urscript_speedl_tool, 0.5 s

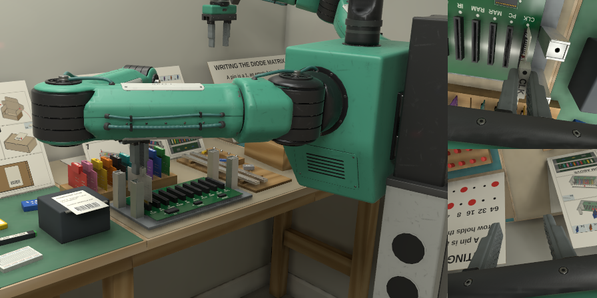R -10 202 1851, 1 100 0, -74 1 -68, 50. L -185 437 1257, 0 100 0, -74 0 -67, 11. Base. Camera 549, 1 29 96, 100 -3 0

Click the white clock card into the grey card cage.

speedl(in_tool([0.001, -0.001, -0.001, 0.00, 0.00, 0.00]), a=5) # right
rq_move(138) # right
speedl(in_tool([0.002, 0.000, 0.039, 0.00, 0.00, 0.00]), a=5) # left
rq_move(255) # left
set_base([0.000, 0.000, 0.000])
